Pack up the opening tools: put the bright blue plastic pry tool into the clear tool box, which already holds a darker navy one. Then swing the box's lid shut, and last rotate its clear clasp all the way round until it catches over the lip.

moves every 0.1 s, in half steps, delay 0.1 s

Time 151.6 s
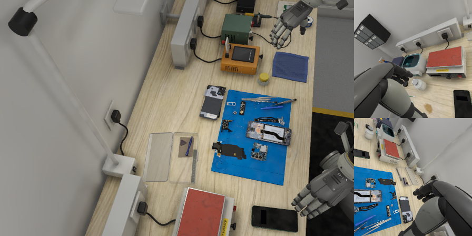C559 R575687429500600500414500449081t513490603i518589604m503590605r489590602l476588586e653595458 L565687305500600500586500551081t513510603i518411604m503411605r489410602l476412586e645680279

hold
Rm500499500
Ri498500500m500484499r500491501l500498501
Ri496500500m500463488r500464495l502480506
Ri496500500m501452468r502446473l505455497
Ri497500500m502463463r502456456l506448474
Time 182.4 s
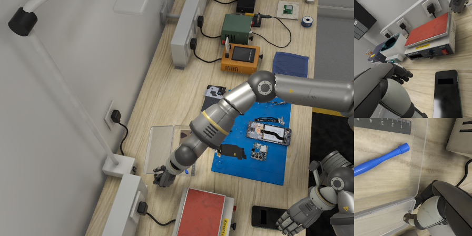C559 R459766351424552540506566425000t513531604i513547606m505537562r491534556l482533550e548691387 L565739305500600500586500551081t513510603i518411604m503411605r489410602l476412586e610717244

Rt500501499i500498499
Ri500499499m500500499r500500499l501500499
R497498499501506502500
R497492497502512506500
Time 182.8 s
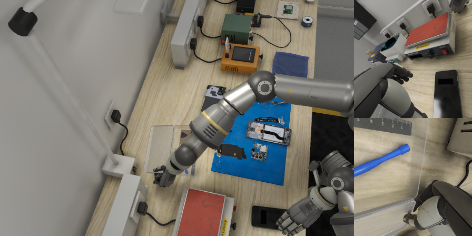C559 R459766352425552540506566425000t512529604i514543605m505537562r491534555l482533550e548691387 L565739305500600500586500551081t513510603i518411604m503411605r489410602l476412586e610717244

R496484495501522508500m500500499r500500499l500500499
R498480494501532508500e497492476
R497476493499542507500e495506478
R495472493491550504500e495512478
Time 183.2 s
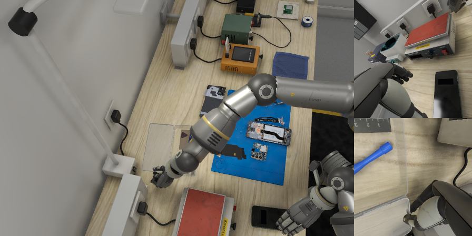C559 R459763351431547555488567427000t513529604i514543605m505537561r492533554l482533549e547689383 L565739305500600500586500551081t513510603i518411604m503411605r489410602l476412586e610717244

R500466494481558501500e495510476
R505464496471562499500e499500481
R509466496460560497500e498494496
R514468497455554501500
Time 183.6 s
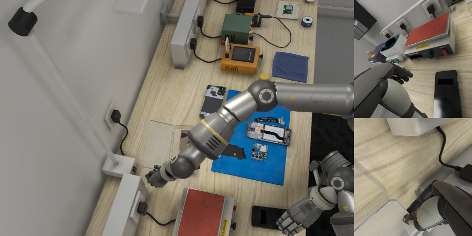C559 R460756351459558570455554429000t513529604i514543605m505537561r492533554l482533549e547691378 L565739305500600500586500551081t513510603i518411604m503411605r489410602l476412586e609717244

R520470502459540517500
R527474502468524533500
R532488500484510545500
R533498497500502554500e512494545
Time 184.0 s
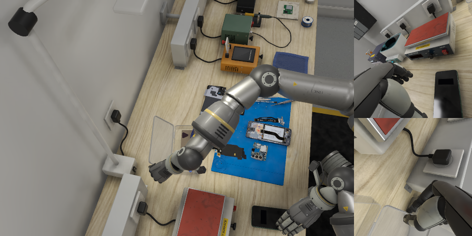C559 R466750350462569561430522432000t512529604i514543605m505537561r492533554l482533549e550684390 L565739305500600500586500551081t513510603i518411604m503411605r489410602l476412586e610717244

R531504496507500560500
R532506498507500566500
R531508496499498561500
R528508495483494544500
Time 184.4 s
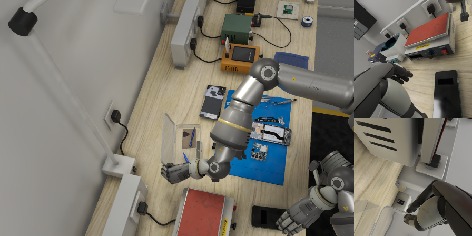C559 R472751350436543563427491432000t512529604i514543606m505537561r492533554l482533549e550689395 L565739305500600500586500551081t513510603i518411604m503411605r489410602l476412586e610717244

R522506500476492527500
R516506502476490514500
R509508501481492506500
R503506501490496502500
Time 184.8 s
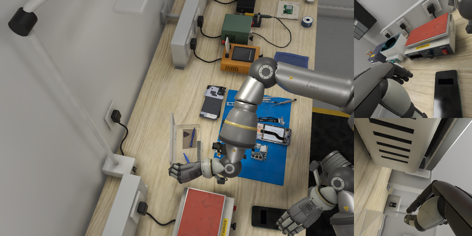C559 R476751349426544551434470431000t511530604i514544606m505537561r492533554l482533549e552693401 L565739305500600500586500551081t513510603i518411604m503411605r489410602l476412586e610717244

hold
R500502500
hold
Rt502501500
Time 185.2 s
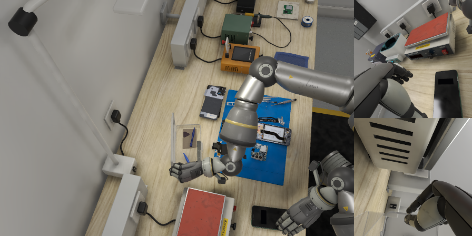C559 R476752349426544550435469431000t511530604i514544606m505537561r492533554l482533549e552693402 L565739305500600500586500551081t513510603i518411604m503411605r489410602l476412586e610717244

R499500503t501500500
R499498503t500499500
R500494504i500501500
R500484504499500498500t500499500i500502501
R500470504498500494500t500499500
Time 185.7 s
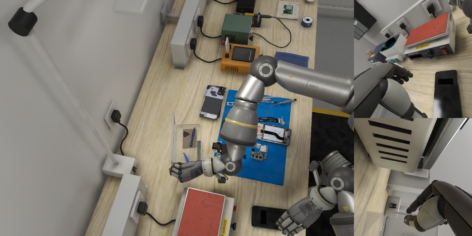C559 R476751350426544550435469431000t511528604i514543605m505537561r492533554l482533549e552693403 L565739305500600500586500551081t513510603i518411604m503411605r489410602l476412586e610717244

R500462504497498488500t500496500i499507501
R500462504495496478500t501495500i499508500m500500501r500500501l500500501
R500468504494496470500t501497500
R502476506492494464500t501500500
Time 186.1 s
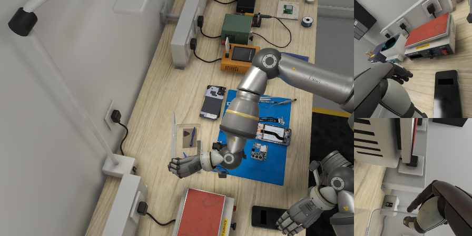C559 R476744351430552548433474431005t511525604i513548606m505537561r492533554l482533549e555688407 L565739305500600500586500551081t513510603i518411604m503411605r489410602l476412586e610717244

R507484506493494468500i500501499m500500501
R515492505495496478500t501502500
R525502503498496494500t501502500
R531510502499496509500r500500501
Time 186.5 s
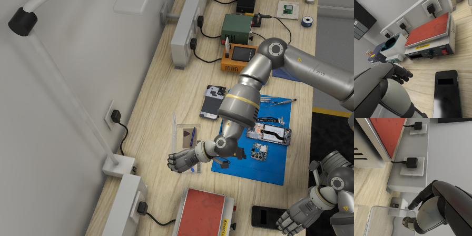C559 R478741351441568543431485429007t512525604i513552605m506537562r492533555l482533550e558683411 L565739305500600500586500551081t513510603i518411604m503411605r489410602l476412586e610717244

R533514502500494522500
R532516500499492529500
R532518500498490533500
R530520501499490535500
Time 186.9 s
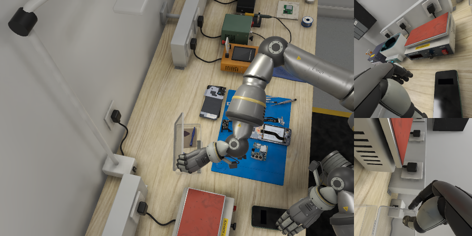C559 R486744352429558539438474426005t513526604i513551605m506537562r492533556l482533550e561690418 L565739305500600500586500551081t513510603i518411604m503411605r489410602l476412586e610717244

R523518499499492529500
hold
R502502499500498504500
hold
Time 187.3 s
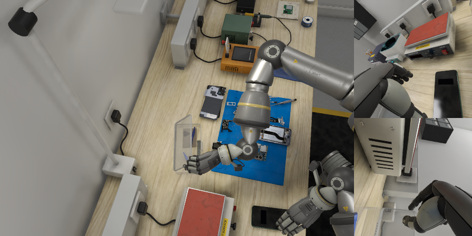C559 R489746351419546535447465423005t513526604i513551605m506537562r492533556l482533550e561693419 L565739305500600500586500551081t513510603i518411604m503411605r489410602l476412586e610717244

hold
R507510495514490488500t500496500i499505500
R513520490528478478500t500494500i499507500
R522520491526472479500
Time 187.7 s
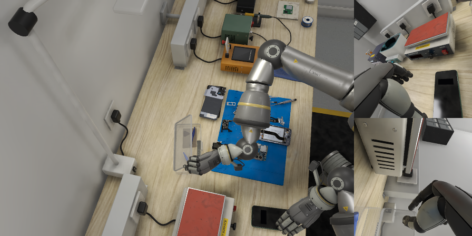C559 R490748351419548534450473418008t513525604i513554605m506537562r492533556l482533550e562692420 L565739305500600500586500551081t513510603i518411604m503411605r489410602l476412586e610717244

R528524495517472482500
R527528498509474485500
R524532501504476488500
R518530501503478486500
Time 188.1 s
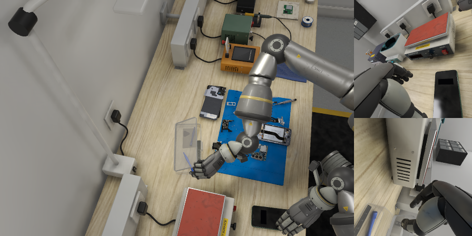C559 R495753349419554525463488408014t513521604i512558605m506537562r492533556l482533550e564692423 L565739305500600500586500551081t513510603i518411604m503411605r489410602l476412586e610717244

R512522504505476485500
R512514504507470480500
R517510504508466477500
R517504500505476485500
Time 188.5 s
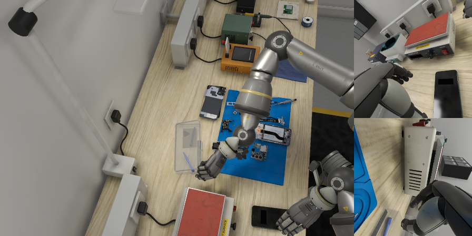C559 R499758349424564510484496401014t513520604i512558605m506537562r492533556l482533550e569691428 L565739305500600500586500551081t513510603i518411604m503411605r489410602l476412586e610717244

R516502498
R514504498
R511502500
R513500501
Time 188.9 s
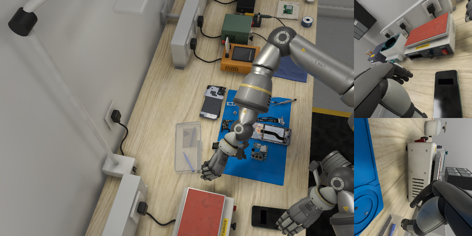C559 R503759349426567505491498400014t513520604i512558605m506537562r492533556l482533550e570690429 L565739305500600500586500551081t513510603i518411604m503411605r489410602l476412586e610717244

R516500502
R522500506
R525498514502500499500e521518524
R516500528502498495500e531520535
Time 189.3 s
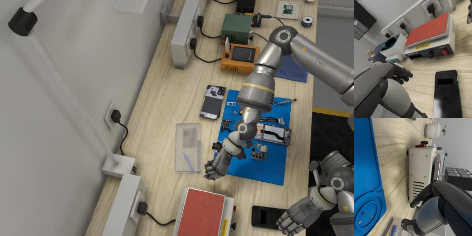C559 R507759350426567505491498400014t513520604i512558605m506537562r492533556l482533550e573692433 L565739305500600500586500551081t513510603i518411604m503411605r489410602l476412586e610717244

R505502539500496489500e531508528 Le501498502
R500502541497496488500e521478515 Le498500501
R500502541498496486500e514452503
R498502544498496486500e509438494
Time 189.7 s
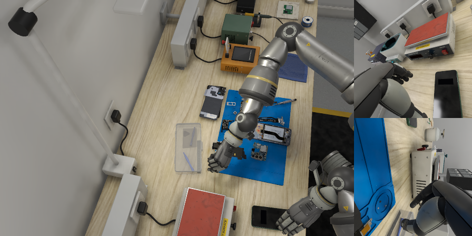C559 R508760358431573503494498400014t513520604i512558605m506537562r492533556l482533550e578689436 L565739305500600500586500551081t513510603i518411604m503411605r489410602l476412586e610717244

R500502552498496486500
R501504560500496483500
R499502546501496487500
R499500520500498494500
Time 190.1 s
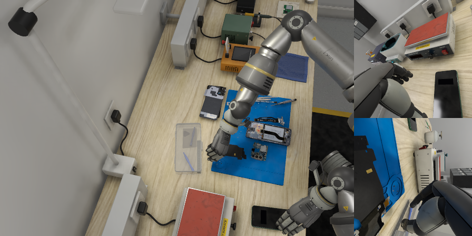C559 R508760368439579500496498400014t513520604i512558605m506537562r492533556l482533550e579678434 L565739305500600500586500551081t513510603i518411604m503411605r489410602l476412586e609717244

R500502504
hold
hold
Rt500498501i500502501
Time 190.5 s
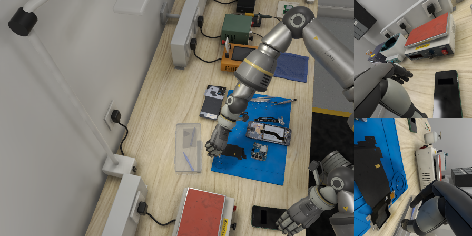C559 R508761371441581500497497400014t513520604i512558605m506537562r492533556l482533550e578674432 L565739305500600500586500551081t513510603i518411604m503411605r489410602l476412586e609717244

Rt500491502i500510502
Rt500481501i500520501
Rt500474499i500524499
Rt500477497i500521497
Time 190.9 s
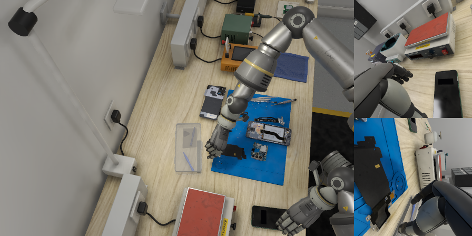C559 R508760370441581500497497400040t513504606i512577607m506537562r492533556l482533550e578674432 L565739305500600500586500551081t513510603i518411604m503411605r489410602l476412586e609717244

hold
hold
hold
hold
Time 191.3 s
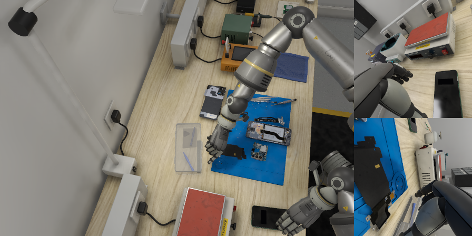C559 R508760370441581500497497400061t513489603i512589604m506537562r492533556l482533550e578674432 L565739305500600500586500551081t513510603i518411604m503411605r489410602l476412586e609717244

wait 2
R499500503t500504501i500499500
R497500503t500509500i500496501
R496500506t500512496i500493501
R496502506t500513490i500491497
R495504509t500512488i500490493
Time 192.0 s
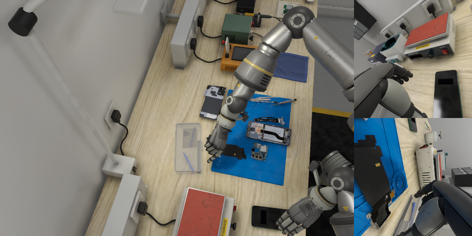C559 R508761371441581500497498400047t513500602i512583605m506537562r492533556l482533550e578674432 L565739305500600500586500551081t513510603i518411604m503411605r489410602l476412586e609717244

R493506509t500509491i500490488
R493508509t500505495i501491489
R495508509t500503498i500497494
R495508509i500496497
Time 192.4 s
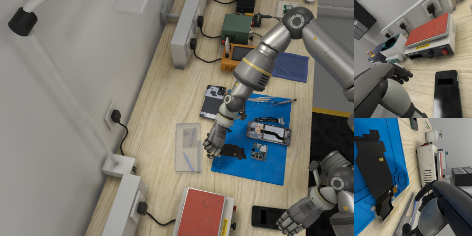C559 R506762373441581500497497400030t513511591i513569593m506537562r492533556l482533550e578675432 L565739305500600500586500551081t513510603i518411604m503411605r489410602l476412586e609717244

R495510509t500503499i500499500r500500499
R494510507t500504499i500498500m500500498r500500498l501500498
R494510507t500499500i500499500m499500500r500501500l500500501
R494512507t500499501r500500501l500500501
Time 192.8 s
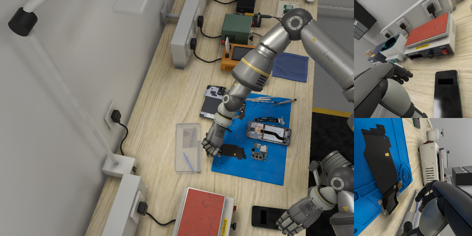C559 R505764375441581500497497400025t513514590i513568592m505537561r492533555l482533549e577677432 L565739305500600500586500551081t513510603i518411604m503411605r489410602l476412586e609717244

R496512506m500500501r500500501
R493512505t500499500
R488512503t500500499i500499500
R487510501
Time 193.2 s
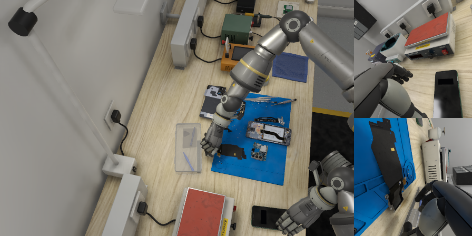C559 R504766376441581500497497400027t513512591i513567592m505537562r492534556l482533550e576678432 L565739305500600500586500551081t513510603i518411604m503411605r489410602l476412586e609717244

R489504500
R491500499
R491500499i500498500
Rt501504500i501495500
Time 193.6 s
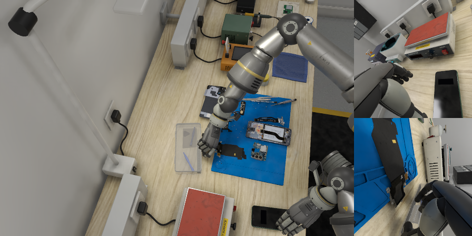C559 R501767376441581500497497400026t513512590i513566592m505537562r492534556l482533550e574680431 L565739305500600500586500551081t513510603i518411604m503411605r489410602l476412586e609717244

hold
Ri501495500
Rt500502500i500495500
Ri500495500
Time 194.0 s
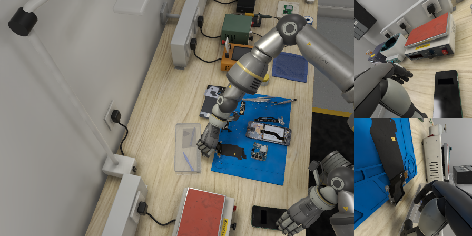C559 R501768376441581500497497400020t514516590i514561592m505537562r492534556l482533550e574680431 L565739305500600500586500551081t513510603i518411604m503411605r489410602l476412586e609717244

Rt500502500i500495500
Rt500503501i500501500
Rt500501500i500498499
R500500500t500502499i501496498m500500498r500500498l501500498
Rm500500497
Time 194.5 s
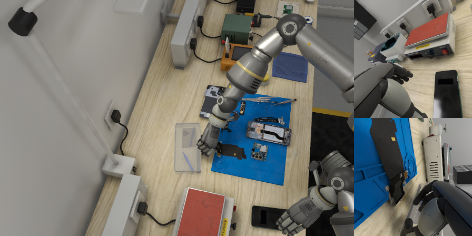C559 R501768376441581500497497400017t514517591i514559592m505537562r492534556l482533550e574679431 L565739305500600500586500551081t513510603i518411604m503411605r489410602l476412586e609717244

R504498500500500494500t500503499r500500497
R507498501501500487500m500500497l500500498
R509496501500498474500m500500497r500500498l500500498
R508494499498498464500r500501498
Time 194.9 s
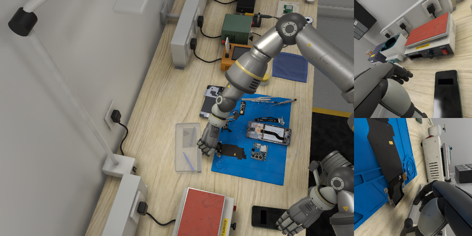C559 R502767376447585500497498400017t514518591i514559592m505537559r492533553l482533548e573676428 L565739305500600500586500551081t513510603i518411604m503411605r489410602l476412586e609717244

R508492499498500453500
R508490499498500447500
R504488498498498447500
R503488497499498451500r500501499l500501499e465510436
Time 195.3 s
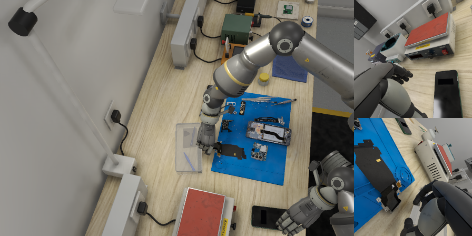C559 R505766376485599498497497400017t514518591i514559592m505537557r492534551l482533546e561665402 L565739305500600500586500551081t513510603i518411604m503411605r489410602l476412586e609717244

R502490499499498461500e478518466
R501494502498500475500e488516487
R500496500499500487500 Le501506502
hold
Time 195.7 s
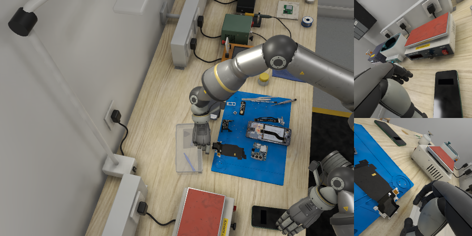C559 R506764376505600498497498400017t514518591i514559592m505537557r492535550l482534546e557667398 L565739305500600500586500551081t513510603i518411604m503411605r489410602l476412586e610717244

R500502500
hold
hold
hold
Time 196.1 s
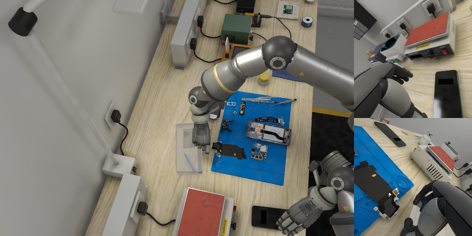C559 R506764376506600498497498400017t514518591i514559592m505537557r492535550l482534546e557668397 L565739305500600500586500551081t513510603i518411604m503411605r489410602l476412586e610718244

hold
hold
hold
hold
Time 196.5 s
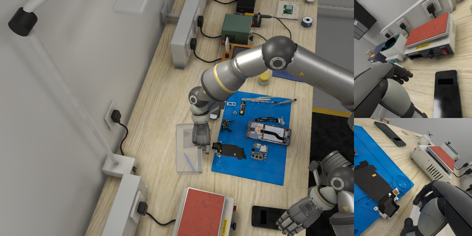C559 R506764376505600498497498400017t514518591i514559592m505537557r492535550l482534546e557668397 L565739305500600500586500551081t513510603i518411604m503411605r489410602l476412586e610718244

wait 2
Rt500501499i500497499
Rt500501500i500499500
Rt500499500i500501500
hold
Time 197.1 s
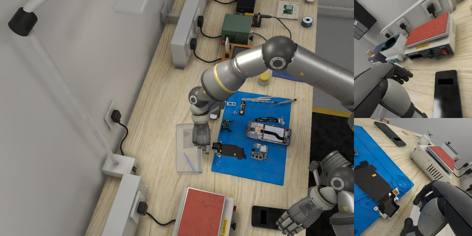C559 R506764376505600498497498400018t514517591i514560592m505537557r492535550l482534546e557668397 L565739305500600500586500551081t513510603i518411604m503411605r489410602l476412586e610718244

Rt500498500i500502500
Ri500503500m500500502r500500502l500500501
Rm500500504l500499503
Rm500500504r500500503
R503502501502500510500m500500503e512494525
R509504501505498533500m500500502r500500502l500500501
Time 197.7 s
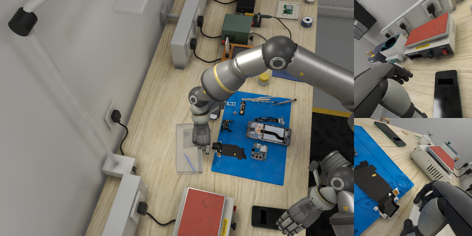C559 R506764376505600498497498400021t514516591i514562592m505537561r492535553l482533548e558667399 L565739305500600500586500551081t513510603i518411604m503411605r489410602l476412586e609718244

R513504501505496554500t500504499i500496499r500499502l500500502e554476586
R518506501504498568500t500506499i500494499m500500501
R516510502501500566500
R509512501502500558500i500495500
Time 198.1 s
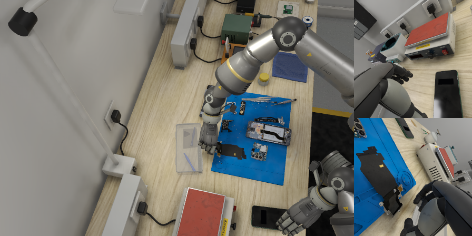C559 R508765376464593500499500400015t514520590i514558591m505537562r492534555l482533550e572668423 L565739305500600500586500551081t513510603i518411604m503411605r489410602l476412586e610718244

R504512498501500549500i500496500
R499510498501500534500t500501500
R495506498500500517500t500502500i500498500
R491502499500500506500t501503500
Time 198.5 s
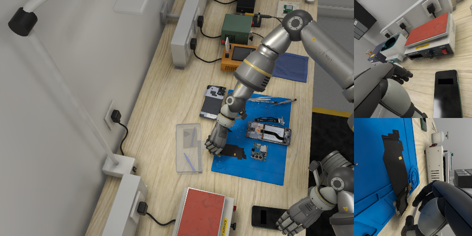C559 R508767376438579500499500400010t514522590i515554592m505537562r492534555l482533550e580682436 L565739305500600500586500551081t513510603i518411604m503411605r489410602l476412586e609718244

R489500500t500501500i500497499m500500499l501500499
R492494501i500499500m500500501l501500500
R494490500m500500501
R496488502t500501500i500501500m500500501
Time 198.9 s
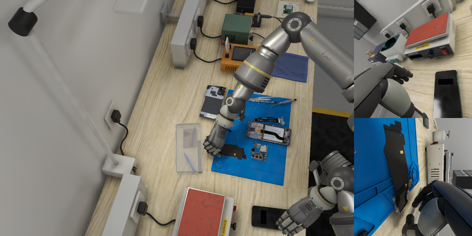C559 R506766376436577501499500400008t514524590i515552591m505536562r492534555l482533550e580683437 L565739305500600500586500551081t513510603i518411604m503411605r489410602l476412586e609718244

R496486502i500501500
R496486500t501502500
R495486498
R492486501501500497500t500501500
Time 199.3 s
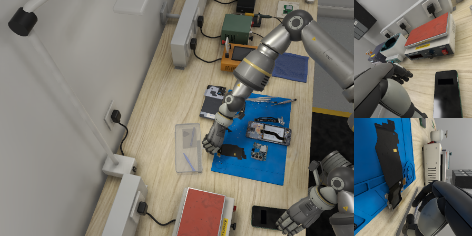C559 R505764376436577501499500400007t515525590i515553591m505536563r492534555l482533550e580680436 L565739305500600500586500551081t513510603i518411604m503411605r489410602l476412586e609718244

R490486502500500494500
R488490503499500487500
R489492500500500483500
R492496497
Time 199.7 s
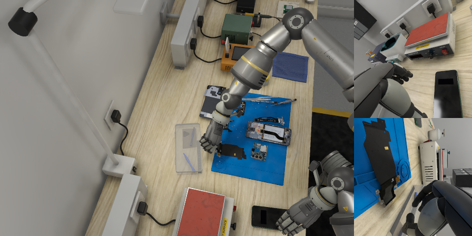C559 R503761376441581500499500400006t515526590i515553591m505536563r492534555l482533550e576673430 L565739305500600500586500551081t513510603i518411604m503411605r489410602l476412586e609718244

R497498497500500496500
hold
hold
R504492500t500498500i500502500
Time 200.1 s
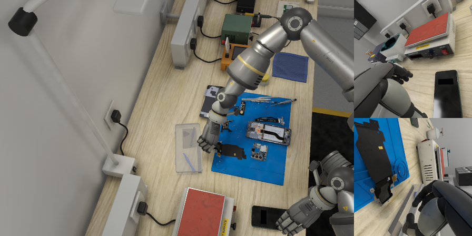C559 R502761376445583501499500400006t515526590i515553591m505536563r492534555l482533550e575672428 L565739305500600500586500551081t513510603i518411604m503411605r489410602l476412586e609718244

R507482501500502500500t499494501i499505500
R502474499497512497500t499491501i499509500
R493470499493526492500t499490501i499510500
R485476500488546486500t499490501i499510500
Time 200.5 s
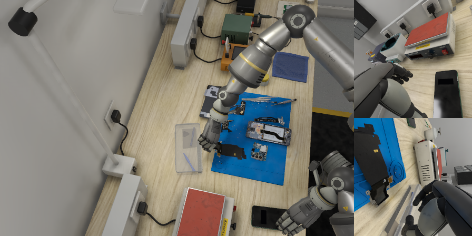C559 R503757376446584503493499400016t514519591i514560592m505536563r492534555l482533550e577667427 L565739305500600500586500551081t513510603i518411604m503411605r489410602l476412586e609718244

R480484498481564480500t499493500i499506500
R477494496477578475500t499496499
R473498498476586473500
R472498501475588471500e482510488
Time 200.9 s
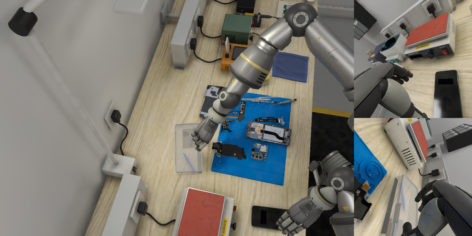C559 R499754376465593513444490417028t513511591i513567592m505536563r492534555l482533550e575666424 L565739305500600500586500551081t513510603i518411604m503411605r489410602l476412586e609718244

R472498501473588472500e479512485
R476500499474586474500e474504474
R476500499479580476500e473496466
R480500499483566479500e476496467
